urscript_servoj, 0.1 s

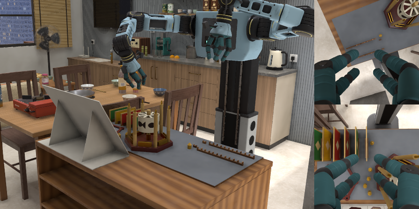R joints 97 41 -112 83 114 -93 -51, 442 -225 258, -44 0 -90, 1 100 0, 24, tips 19 -20 131, 19 20 131, -19 20 131, -19 -20 131. L joints 101 60 -79 124 99 -96 135, 409 186 422, 16 -6 -98, -35 -94 0, 24, tips 19 20 131, 19 -20 131, -19 -20 131, -19 20 131. Torso joints 878. Base. Camera 1582 962 590, -71 -66 -25, -68 73 2
servoj([1.6850, 0.7072, -1.9527, 1.4509, 1.9888, -1.6282, -0.8917]) # right
rq_move(200) # right
set_thumb([0.019, -0.020, 0.131]) # right
set_index([0.019, 0.020, 0.131]) # right
set_middle([-0.019, 0.020, 0.131]) # right
set_ring([-0.019, -0.020, 0.131]) # right
servoj([1.7555, 1.0441, -1.3758, 2.1679, 1.7232, -1.6839, 2.3605]) # left
rq_move(201) # left
set_thumb([0.019, 0.020, 0.131]) # left
set_index([0.019, -0.020, 0.131]) # left
set_middle([-0.019, -0.020, 0.131]) # left
set_ring([-0.019, 0.020, 0.131]) # left
set_torso([0.878])
set_base([0.000, 0.000, 0.0000])

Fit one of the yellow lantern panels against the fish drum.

servoj([1.6888, 0.7079, -1.9600, 1.4545, 1.9804, -1.6303, -0.8999]) # right
set_ring([-0.019, -0.019, 0.131]) # right
servoj([1.7563, 1.0433, -1.3750, 2.1665, 1.7247, -1.6849, 2.3602]) # left
set_thumb([0.019, 0.019, 0.131]) # left
set_ring([-0.019, 0.019, 0.131]) # left
